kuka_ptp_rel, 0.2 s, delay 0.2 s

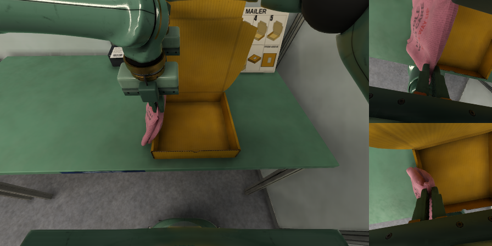R joints 123 -6 -109 64 -94 95 35, 540 68 239, 11 1 -99, 2 -100 -1, 7. L joints 119 26 -96 117 132 -103 123, 413 68 225, 11 0 -99, 3 -100 0, 7. Torso joints 278. Base. Head 0 54. Camera 163 1 503, 58 0 -81, 0 -100 0

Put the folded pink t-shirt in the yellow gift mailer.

R: PTP_REL {A1 -1.61, A2 3.32, A3 0.76, A4 3.94, A5 -0.52, A6 -3.61, A7 2.64}
R: GRIP(5.4)
L: PTP_REL {A1 -0.53, A2 -2.84, A3 -1.65, A4 -1.40, A5 -0.72, A6 -0.19, A7 1.05}
L: GRIP(0.0)
